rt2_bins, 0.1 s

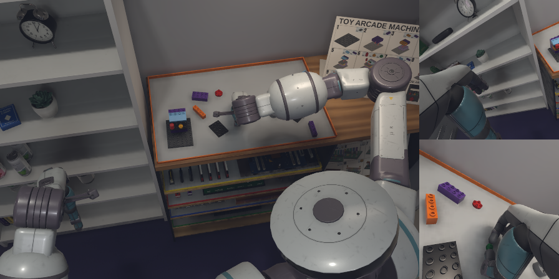R 758 -176 5, 6 -4 -100, 84 -54 7, 5, tips 25 40 132, 27 77 136, 9 54 93. L 561 473 275, 0 0 -100, -100 0 0, 119, tips 21 14 152, 30 -130 154, 6 -130 154. Camera 28 340 1183, 49 -26 -83, -47 -88 0

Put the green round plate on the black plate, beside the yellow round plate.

0 128 128 128 128 128 128 246 128 129 129 128 126 128 128 128 128 128 128 128 128 128 128 0 128 128 128 128 128 128 128 128 128
